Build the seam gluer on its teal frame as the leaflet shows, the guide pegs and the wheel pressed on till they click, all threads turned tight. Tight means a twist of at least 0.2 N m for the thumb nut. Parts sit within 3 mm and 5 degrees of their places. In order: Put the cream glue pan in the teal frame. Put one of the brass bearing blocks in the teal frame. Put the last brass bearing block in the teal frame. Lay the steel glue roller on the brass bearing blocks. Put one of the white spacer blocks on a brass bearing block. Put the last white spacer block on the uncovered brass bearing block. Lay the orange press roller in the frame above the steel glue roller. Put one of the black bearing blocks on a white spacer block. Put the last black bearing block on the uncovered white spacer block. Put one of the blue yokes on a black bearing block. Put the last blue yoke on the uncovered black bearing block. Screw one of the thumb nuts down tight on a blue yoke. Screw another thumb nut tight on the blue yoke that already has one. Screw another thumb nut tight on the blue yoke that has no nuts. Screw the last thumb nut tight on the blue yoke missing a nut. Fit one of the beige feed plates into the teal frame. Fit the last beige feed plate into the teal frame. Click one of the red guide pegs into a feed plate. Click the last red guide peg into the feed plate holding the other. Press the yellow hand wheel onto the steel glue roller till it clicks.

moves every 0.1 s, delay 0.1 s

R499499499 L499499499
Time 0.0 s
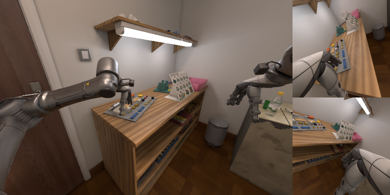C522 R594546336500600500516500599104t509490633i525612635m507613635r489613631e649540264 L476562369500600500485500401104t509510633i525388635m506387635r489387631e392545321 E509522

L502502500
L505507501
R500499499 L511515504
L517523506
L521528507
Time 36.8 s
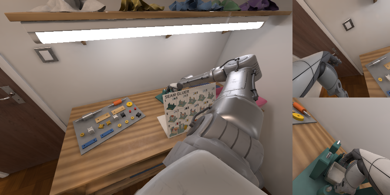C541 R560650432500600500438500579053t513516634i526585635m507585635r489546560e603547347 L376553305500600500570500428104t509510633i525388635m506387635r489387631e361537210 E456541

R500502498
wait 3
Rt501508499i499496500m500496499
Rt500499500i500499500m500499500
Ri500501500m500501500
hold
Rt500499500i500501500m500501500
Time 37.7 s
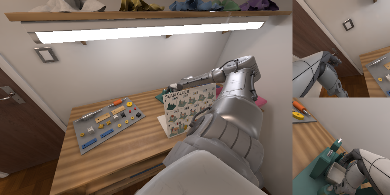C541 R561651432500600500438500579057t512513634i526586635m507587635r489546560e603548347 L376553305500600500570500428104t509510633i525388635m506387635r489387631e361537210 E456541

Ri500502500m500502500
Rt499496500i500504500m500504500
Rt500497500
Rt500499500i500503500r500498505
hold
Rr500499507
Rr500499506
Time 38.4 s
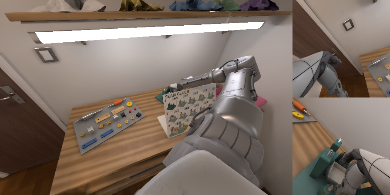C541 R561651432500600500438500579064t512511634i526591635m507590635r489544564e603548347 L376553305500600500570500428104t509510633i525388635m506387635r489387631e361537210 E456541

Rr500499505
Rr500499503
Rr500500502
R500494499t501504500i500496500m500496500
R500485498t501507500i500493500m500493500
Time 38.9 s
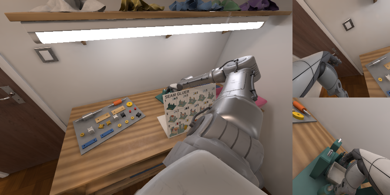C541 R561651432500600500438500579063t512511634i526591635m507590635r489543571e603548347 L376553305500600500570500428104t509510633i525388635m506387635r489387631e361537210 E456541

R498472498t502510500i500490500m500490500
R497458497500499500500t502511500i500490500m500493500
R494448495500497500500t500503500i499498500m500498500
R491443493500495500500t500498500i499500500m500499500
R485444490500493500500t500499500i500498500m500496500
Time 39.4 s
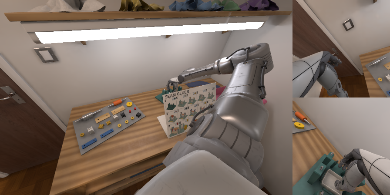C541 R559633431500600501436500577042t514522634i526580635m507581635r489544571e604536344 L376553305500600500570500428104t509510633i525388635m506387635r489387631e361537210 E456541

R479446487500490500500t500499500i500499500m500499500
R472451483499486500500t500507499i500497499m500498499r500500499
R466458480499482500500t500501500i500499500m500499500r500499500
R462469478499480501500t500503500i500498500m500498500r500500501
R460479477499480501500t500503500m500498500r500500499
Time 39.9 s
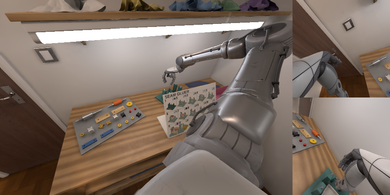C541 R544608422500600501418500557038t514523634i525577635m507577635r489543571e603519339 L376553305500600500570500428104t509510633i525388635m506387635r489387631e361537210 E456541

R460488477499480501500t500500501i500500501m500499500r500501500
R460495477499479501500t500501500i500499500m500499500
R460501477499479501500i500499500m500501500r500500501
R460504477500480501500i500499500
R460505477500480501500i500501500
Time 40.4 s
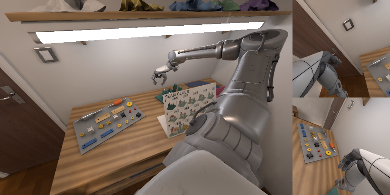C541 R523606411500600500403500524035t514525634i525576635m507577635r489544571e602527344 L376553305500600500570500428104t509510633i525388635m506387635r489387631e361537210 E456541

R460505476500480500500t500499500e489529518
R460506476499480500500e485531520
R460506477499480501500e482531520
R461507477500480501500
R461506477500480501500
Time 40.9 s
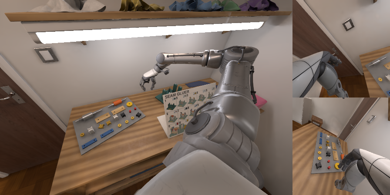C541 R502609399499600500401499488036t514525634i525577635m507577635r489544572e595541353 L376553305500600500570500428104t509510633i525388635m506387635r489387631e361537210 E456541

R461506477500480500500
R460506477500480500500
R460506477499480501500
R461506477499480501500
R461506477500480501500
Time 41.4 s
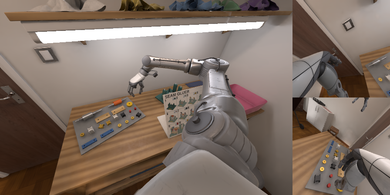C541 R484613389499600498410499456036t514525634i525577635m507577635r489544572e583554360 L376553305500600500570500428104t509510633i525388635m506387635r489387631e361537210 E456541

R461505476500480500500
R460505476500481500500e454519513
R460506477500481500500e452516511
R461506477500480501500
R461506477500480501500
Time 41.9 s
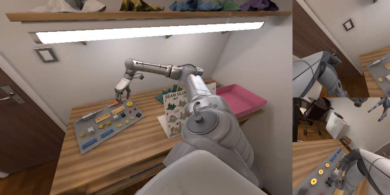C541 R461617376499600498434498425036t514525634i525577635m507577635r489544572e557567368 L376553305500600500570500428104t509510633i525388635m506387635r489387631e361537210 E456541

R461506477500480501500
R461506477500480500500
R460506477500480500500
R460506477500480500500
R461506477500481501500e443504492
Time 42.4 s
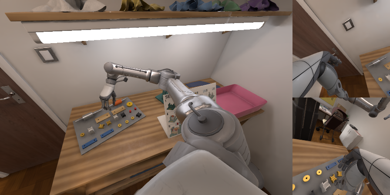C541 R441621365500600497465497406036t514525634i525577635m507577635r489544572e529573367 L376553305500600500570500428104t509510633i525388635m506387635r489387631e362537210 E456541

R461506476501481501500e442501489
R462512477501481501500
R463522478500481500500
R469533482500484500500
R478542486501488500500
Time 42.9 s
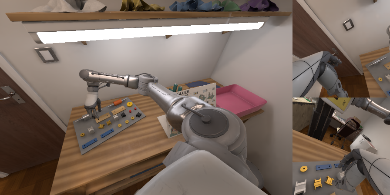C541 R422631354501600496498496400036t514525634i525577635m507577635r489544572e501576359 L376554305500600500570500428104t509510633i525388635m506387635r489387631e362537210 E456541

R489541492501493501500
R497532497
R501519499
hold
hold
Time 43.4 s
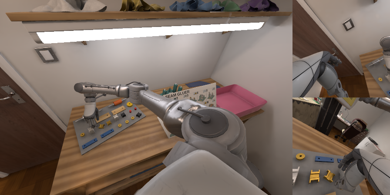C541 R418645352500600497505497400036t514525634i525577635m507577635r489544572e494583353 L376553305500600500570500428104t509510633i525388635m506387635r489387631e362537210 E456541

hold
R501499500
hold
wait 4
R502499500
hold
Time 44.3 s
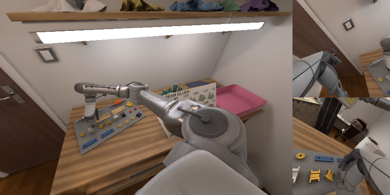C541 R418645352500600497505497400036t514525634i525577635m507577635r489544572e495582353 L376554305500600500570500428104t509510633i525388635m506387635r489387631e362537210 E456541

R502499500
hold
hold
R507505499
R513511499
R513517499e505506501
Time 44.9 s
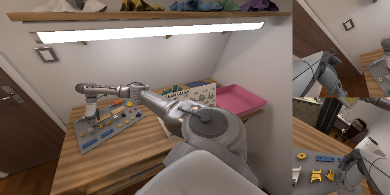C541 R421648353500600497505497400036t514525634i525577635m507577635r489544572e497584354 L376554305500600500570500428104t509510633i525388635m506387635r489387631e362537210 E456541

R510520499e500507498
R505518499
R503515499
R501508499
hold
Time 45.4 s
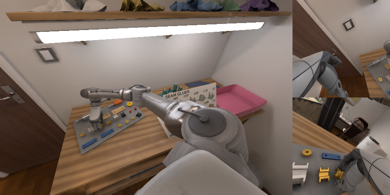C541 R423656353500600497505497400036t514525634i525577635m507577635r489544572e498587353 L376553305500600500570500428104t509510633i525388635m506387635r489387631e362537210 E456541

R501499499500500500500
hold
hold
R501500500
R501501499
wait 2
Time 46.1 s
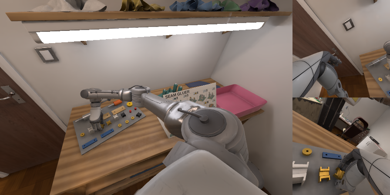C541 R423657353500600497505497400037t514524634i525577635m507577635r489544572e498587353 L376553305500600500570500428104t509510633i525388635m506387635r489387631e362537210 E456541

hold
Rt500501500
Ri500498500m500499500
R502499500t501505500i500495500m500495500
R502498500t501508500i500492500m500492500
R501498499t502510500i500490500m500490500
Rt501509500i500495500m500495500
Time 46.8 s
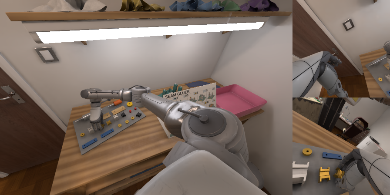C541 R423656353500600497505497400024t515530634i526570636m507570636r489544572e498587353 L376553305500600500570500428104t509510633i525388635m506387635r489387631e362537210 E456541

R501498499t500504499m500498499
Rt502518494i499492497m499492496r500500497
Rt503530488i498485494m499486493
Rt504533486i497483494m499484493r500500497
Rt504534487i497482494m499483493r500500497
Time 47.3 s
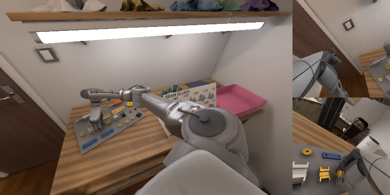C541 R423656353500600497505497400021t516532634i526569635m506569635r489544569e498587353 L376553305500600500570500428104t509510633i525388635m506387635r489387631e362537210 E456541

Rt503533487r500500497
R501498499t503533487r500500497
R501492499t503534486r500501497
R502484500t503534486m500484493r500501497
R503476500t503530487i498483494m500485494r500501497
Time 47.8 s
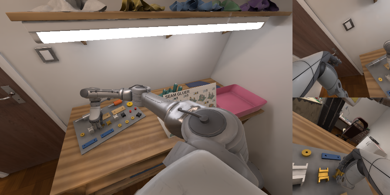C541 R423653353500600497505497400013t516536633i525565635m506565634r489545564e499586354 L376553305500600500570500428104t509510633i525388635m506387635r489387631e362537210 E456541

R503469500t503531486r500501497
R503470500t503531486
R502477500t504532486i497487495m500487494r500501499
R502488500t504532486r500501499
R501495500t504532486
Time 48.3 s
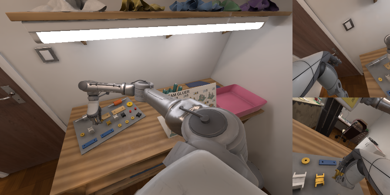C541 R423641353500600497505497400013t516535634i525563634m507564634r489546561e501582357 L376553305500600500570500428104t509510633i525388635m506387635r489387631e362537210 E456541

Rt504532486
Rt504532486
Rr499498504
Rr498499506
Rr498499506
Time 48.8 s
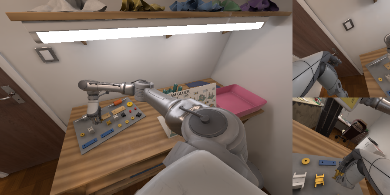C541 R424641353500600497505497400013t516535634i525563634m507564634r488545564e501581357 L376553305500600500570500428104t509510633i525388635m506387635r489387631e362537210 E456541

Rr498500507
Rr499500507
Rr500500507
Rr500501507
Rr500502507
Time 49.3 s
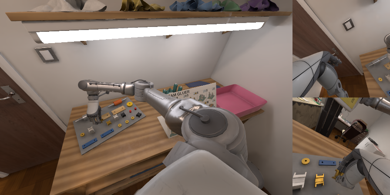C541 R424641353500600497505497400013t516535634i525563634m507564634r487545575e501581357 L376553305500600500570500428104t509510633i525388635m506387635r489387631e362537210 E456541

Rr500502508
Rr500503508
hold
hold
R503491500500501500500
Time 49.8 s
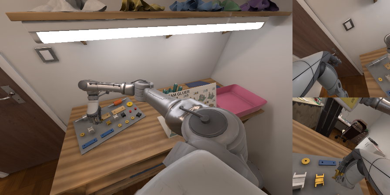C541 R424641353500600497505497400013t516535634i525563634m507564634r487548585e501581357 L376553305500600500570500428104t509510633i525388635m506387635r489387631e362537210 E456541

R506481502
R510470506500502500500e508484509
R513463509500503500500
R517461513500504500500
R521463516500505500500
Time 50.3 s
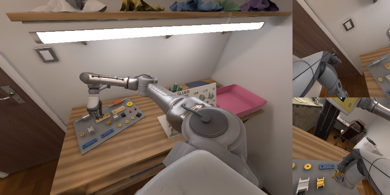C541 R428627357500600497500497400013t516535634i525563634m507564634r487548585e508574362 L376554305500600500570500428104t509510633i525388635m506387635r489387631e362537210 E456541

R526468519500506500500
R529473521499506500500
R532478524499507500500
R533483525500507500500e528489508
R534488526500507499500e529489506
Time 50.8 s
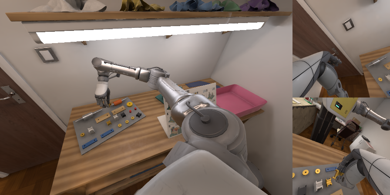C541 R441615368499600497489497401012t516535634i525563634m507564634r487548585e521569367 L376553305500600500570500428104t509510633i525388635m506387635r489387631e362537210 E456541

R535492526500508499500e528491505
R535495526500508500500
R535497527500508500500
R536499527500508500500
R536500527500508499500
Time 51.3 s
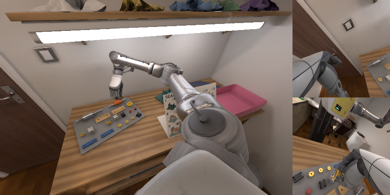C541 R461612383499600497474497403012t516535634i525563634m507564634r487548585e541565370 L376553305500600500570500428104t509510633i525388635m506387635r489387631e361537210 E456541

R535500526500508499500
R535499526500508500500
R535500526501508500500e519494499
R535499526501508500500e517493499
R536500524500508499500e514494499
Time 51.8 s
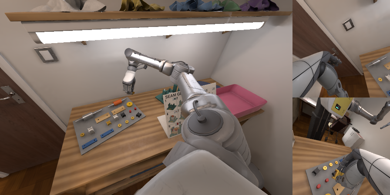C541 R477613397498600497462497408012t516535634i525563634m507564634r487548585e551563369 L376553305500600500570500428104t509510633i525388635m506387635r489387631e361537210 E456541

R537499523500508499500
R538499522501508500500
R539500521501509500500
R540499518501509500500
R541499516500508499500
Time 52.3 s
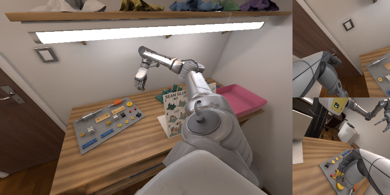C541 R497613409498600497448497415012t516535634i525563634m507564634r487548585e562560368 L376553305500600500570500428104t509510633i525388635m506387635r489387631e361537210 E456541

R542499514500508499500
R542500512500508500500
R542499509501509500500e521491494
R543499508501509500500
R544499506500508499500
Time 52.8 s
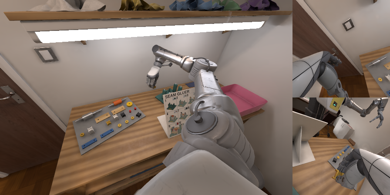C541 R521612417498600498434497425012t516535634i525563634m507564634r487548585e576555363 L376552305500600500570500428104t509510633i525388635m506387635r489387631e361537210 E456541

R544500505500508499500
R543502505500508500500
R542505505500508500500
R538514504500507499500
R530522503501506499500
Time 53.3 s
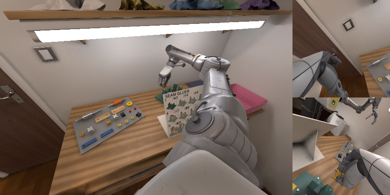C541 R543616421498600498424497435012t516535634i525563634m507564634r487548585e585553359 L376552305500600500570500428104t509510633i525388635m506387635r489387631e361537210 E456541

R519524501
R509520499500502500500
R503511498
hold
hold
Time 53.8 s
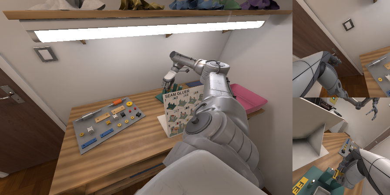C541 R548625421498600498422497438012t516535634i525563634m507564634r487548585e585557359 L376552305500600500570500428104t509510633i525388635m506387635r489387631e361537210 E456541

hold
hold
hold
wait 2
R498498497
hold
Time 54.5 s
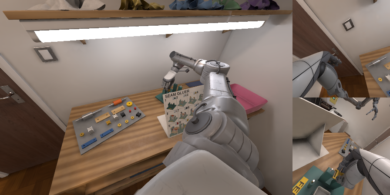C541 R548625421498600498422497438012t516535634i525563634m507564634r487548585e585557359 L376552305500600500570500428104t509510633i525388635m506387635r489387631e361537210 E456541

hold
hold
R496500497497500497500
R493502495494500494500
R494503496
